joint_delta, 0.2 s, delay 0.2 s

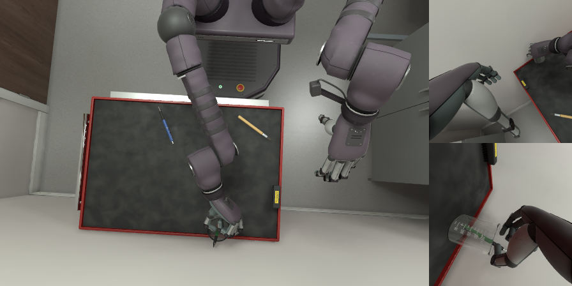R joints -15 53 4 64 -35 4 -59, 913 -37 101, 85 -22 -48, 26 96 1, 10, tips 16 23 122, 16 60 122, 7 35 80, -9 32 70, -22 31 62. L joints 0 18 32 70 -44 71 28, 644 194 313, 0 0 -100, -100 0 0, 114, tips 15 24 137, 21 -109 141, 4 -109 140, -13 -110 136, -28 -111 118. Torso joints 475. Camera 718 -56 1011, -9 -1 -100, -6 100 -1

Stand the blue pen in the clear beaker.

R529399545627507528485499t500500500i500500500m500500500r500500500l500500500
